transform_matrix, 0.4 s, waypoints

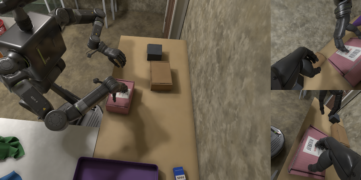R 458 -8 95, 0 -14 -99, 6 99 -14, 73, tips 15 3 124, 21 90 126, 4 91 125, -13 91 122, -27 93 108. L 411 177 161, 51 -5 -86, -85 14 -51, 21, tips 15 -29 124, 21 -64 126, 4 -65 125, -13 -65 121, -27 -67 110. Base. Camera 743 -601 1053, -16 56 -81, 96 29 1
right matrix: -0.998 0.062 -0.002 0.458 0.061 0.989 -0.137 -0.008 -0.007 -0.136 -0.991 0.095; gripper: 0.073; thumb: 0.015 0.003 0.124; index: 0.021 0.090 0.126; middle: 0.004 0.091 0.125; ring: -0.013 0.091 0.122; little: -0.027 0.093 0.108
left matrix: -0.144 -0.846 0.513 0.411 -0.989 0.137 -0.052 0.177 -0.027 -0.515 -0.857 0.161; gripper: 0.021; thumb: 0.015 -0.029 0.124; index: 0.021 -0.064 0.126; middle: 0.004 -0.065 0.125; ring: -0.013 -0.065 0.121; little: -0.027 -0.067 0.110
base: 0.000 0.000 0.000

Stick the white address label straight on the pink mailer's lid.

right matrix: -0.999 0.053 0.003 0.455 0.052 0.989 -0.141 -0.008 -0.010 -0.140 -0.990 0.104; thumb: 0.014 0.003 0.124; middle: 0.004 0.091 0.126
left matrix: -0.235 -0.901 0.364 0.423 -0.972 0.217 -0.090 0.233 0.002 -0.375 -0.927 0.171; index: 0.021 -0.064 0.125; middle: 0.004 -0.064 0.125; little: -0.027 -0.066 0.109
base: 0.000 0.001 0.000
